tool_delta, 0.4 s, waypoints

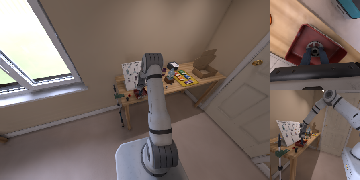R 63 725 667, 0 100 0, -50 0 -86, 24. Camera 749, 0 71 70, 100 0 0

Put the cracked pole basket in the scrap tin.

R500500502500500500518
